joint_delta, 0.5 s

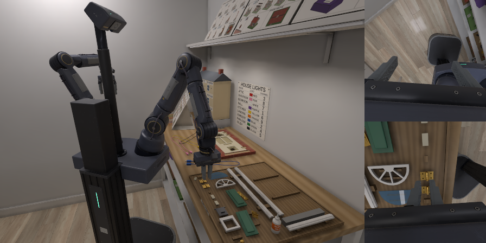R joints 77 12 -41 121 30 35 5, -57 -497 947, 0 0 -100, -61 80 0, 16. L joints -6 -9 -4 99 -21 91 2, 321 311 1231, 0 0 -100, 0 -100 0, 110. Torso joints 588. Base. Camera -807 -672 1471, 89 34 -32, 34 -94 -3

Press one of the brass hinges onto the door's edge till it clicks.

R508505498498510502501500 B500500500
